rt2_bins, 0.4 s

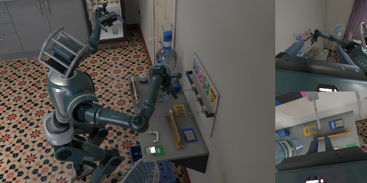R 556 -318 240, 42 -14 -90, -31 -95 0, 20. L 396 155 520, 5 -100 -7, -98 -4 -22, 110. Base. Camera -92 -1290 1264, 30 70 -65, 90 -43 -5

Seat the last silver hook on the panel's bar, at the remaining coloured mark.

0 115 154 63 128 128 128 197 128 128 128 128 128 128 0 128 128 128
